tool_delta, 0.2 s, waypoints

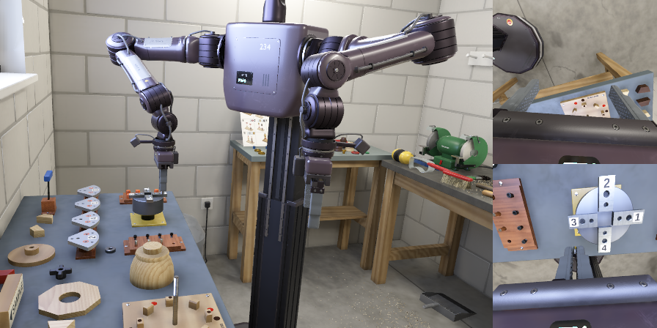R -238 418 1288, 0 100 -1, -31 0 95, 7. L 154 300 822, 0 100 0, -6 0 -100, 110. Base. Camera 552, 2 25 97, 100 -7 0

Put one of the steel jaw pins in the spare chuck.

R502539499499500500494 L500500500 B500500500
